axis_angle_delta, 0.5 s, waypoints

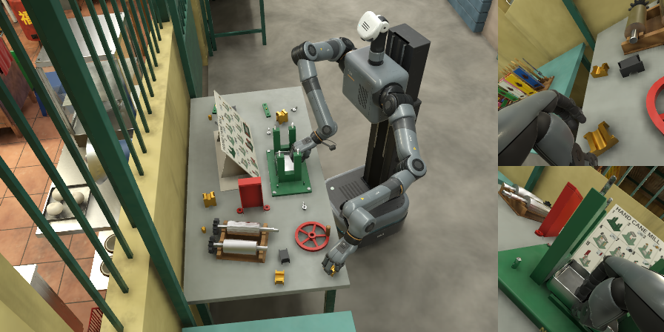R 483 86 41, 31 -3 -95, 94 -15 31, 0, tips 17 37 123, 24 51 125, 6 49 124, -13 47 120. L 602 637 60, 1 0 -100, -96 -26 -1, 48, tips 17 -14 123, 27 -79 124, 6 -79 124, -13 -40 67. Base. Camera 1110 1358 1547, -20 -65 -73, -92 38 -9

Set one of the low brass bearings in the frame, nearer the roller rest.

right position: 0.0 0.0 0.0; rotation: -0.28 -0.92 -0.27 0.1; thumb: 0.5 3.1 -1.5; index: -0.2 -2.2 -1.1; middle: 0.0 -0.6 -0.3; ring: 0.0 -0.4 -0.2
left position: 0.3 -0.1 -1.6; rotation: 0.78 -0.24 -0.58 0.9; gripper: 4.9; thumb: 0.0 0.0 0.0; index: 0.0 0.0 0.0; middle: 0.0 0.0 0.0; ring: 0.0 0.0 -0.1
base: 0.0 0.0 0.0
